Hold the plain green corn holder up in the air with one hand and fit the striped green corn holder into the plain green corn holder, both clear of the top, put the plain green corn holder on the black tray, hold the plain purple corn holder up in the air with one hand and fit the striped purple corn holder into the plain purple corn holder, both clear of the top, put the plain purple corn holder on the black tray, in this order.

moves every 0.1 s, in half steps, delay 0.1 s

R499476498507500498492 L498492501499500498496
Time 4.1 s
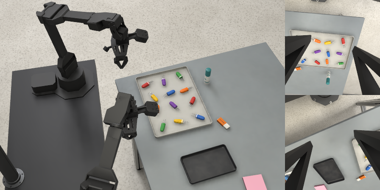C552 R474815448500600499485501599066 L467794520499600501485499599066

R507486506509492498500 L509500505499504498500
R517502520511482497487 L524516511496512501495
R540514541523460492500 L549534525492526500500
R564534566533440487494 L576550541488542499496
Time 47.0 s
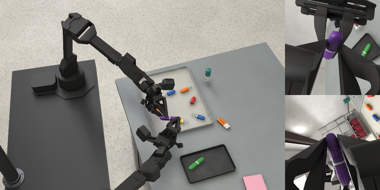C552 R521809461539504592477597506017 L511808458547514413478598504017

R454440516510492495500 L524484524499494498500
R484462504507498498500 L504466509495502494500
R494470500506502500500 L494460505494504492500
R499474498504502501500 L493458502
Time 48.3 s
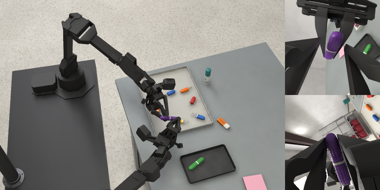C552 R521809461540504592475597507017 L511808458546513412479598504038

R495448496503500484500 L462444560
R498440493495498467500 L448438585
R503438490481498444500 L439438605
R510438488466498422500 L434442612
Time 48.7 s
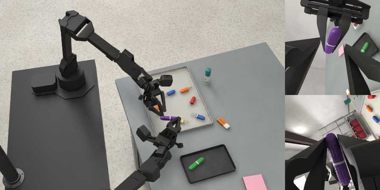C552 R521809461539505592483598502017 L506806466546513412479598503038

R517438484453498401500 L440446599496500493500
R520436481445494388500 L450454579
R523438479439490380500 L465462550
R523440479435488377500
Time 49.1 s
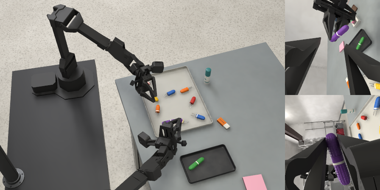C552 R523811460540515590538587469017 L498802481546512412479598503038

R524452480433484379500
R526466482432478381500
R527476485429474384500
R529486485429468384500
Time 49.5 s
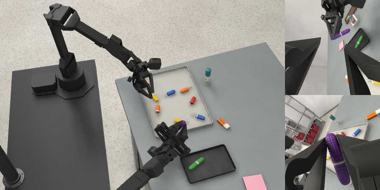C552 R526814458541525588578540452017 L498802482546512412479598503038

R529490487427466385500
R531494488427462385500
R529498487424458387500
R529502487424454389500
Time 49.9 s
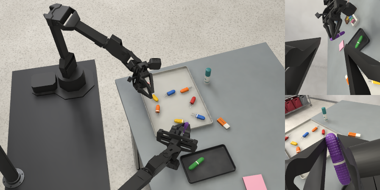C552 R529815456542535584590471467017 L497802482546512412479598503038

R529504485424450389500
R529506485423446392500
R531508486422442394500
R531508486422440396500
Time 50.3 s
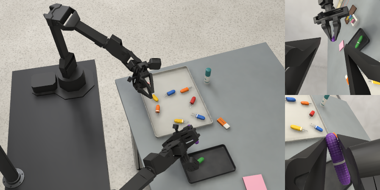C552 R533819454542545579560421512017 L497802482546512412479598503038

R532508484421436398500
R531508486422434401500
R531508486423432405500
R531510486425428408500
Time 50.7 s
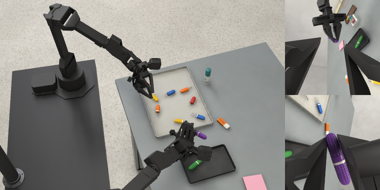C552 R537823451543555572502420560017 L497802482546512412479598503038

R530510484424424411500
R530512484425422414500
R530512484426420418500
R529512485427418421500
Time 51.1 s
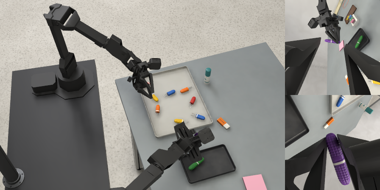C552 R540827449542564564443464574017 L497802482546512412479598503038

R529514485427414423500
R531514486427410427500
R531516486427408429500
R531516486428406433500
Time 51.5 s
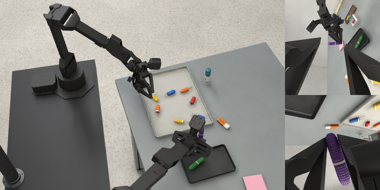C552 R544832447541572556410520539017 L497803482546512412479598503038

R529518485429404436500
R529518487430402438500
R529518485431400443500
R529518485431398445500
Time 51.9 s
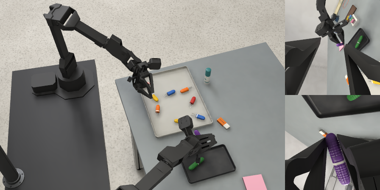C552 R547838445539579547420554475017 L497803482546512412479598503038

R530520484431394449500
R529522485433392452500
R529522485434390456500
R531524486435390458500
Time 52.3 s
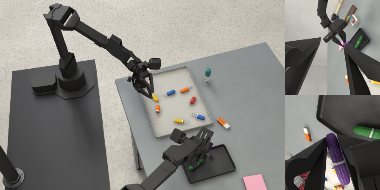C552 R551844442537586537468549419017 L497803482546512412479598503038

R529524485438390463500
R529526485441394466500
R525526486450408473500
R520528487460426478500
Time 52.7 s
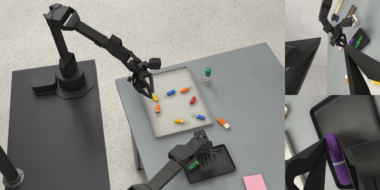C552 R555851440533591526537513408017 L497803482546512412479598503038

R515532492473452486500
R510536495485472494500
R505534497492488498500
R504528499
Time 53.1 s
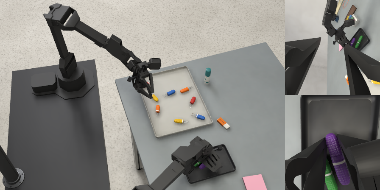C552 R556858439532592521556500417017 L497803482546512412479598503038

R504516499500498500500
R502510499
hold
hold
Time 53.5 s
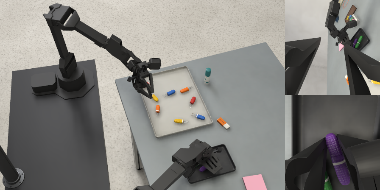C552 R556861439532592521557499418017 L497803482546512412479598503038

R501508496498500501500
hold
R499508496
R501504498
R501488504502500501500
R501474511504498499500
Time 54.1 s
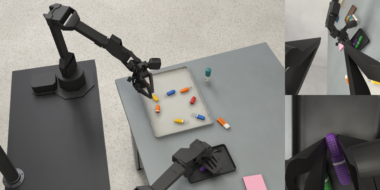C552 R556861439531593521557499418017 L497803482546512412479598503038

R501470513
R502470513505498497514
hold
hold
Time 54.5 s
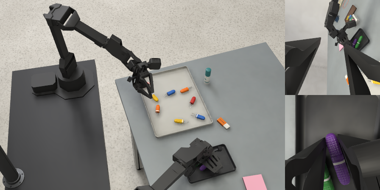C552 R556860439531593522557500418031 L497803482546512412479598503038

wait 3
R500474506
R500446506507498496500
R500412506509498492500
R495374503510498493500
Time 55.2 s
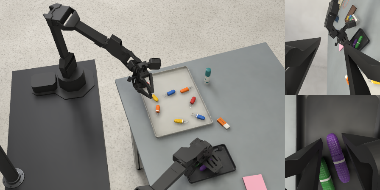C552 R556860440530593522557501418031 L497803482546512412479598503038

R490336497
R484302491
R479290486
R480306484
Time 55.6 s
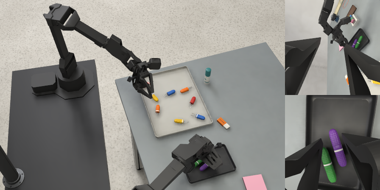C552 R553846438529593522558501418031 L497803482546512412479598503038

R482332484
R488368490
hold
hold
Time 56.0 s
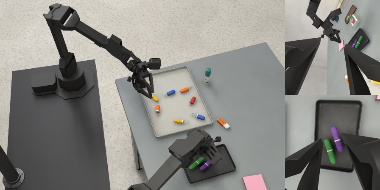C552 R551835435530593522558501418031 L497802482546512412479598503038

hold
hold
hold
hold
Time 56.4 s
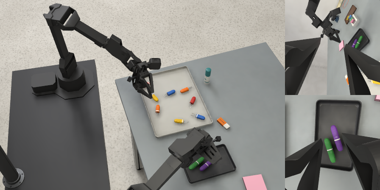C552 R551835435530593522558501418031 L497802482546512412479598503038

hold
hold
hold
hold
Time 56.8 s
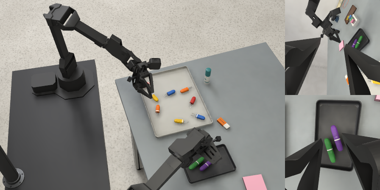C552 R551835435530593522558501418031 L497802482546512412479598503038

done
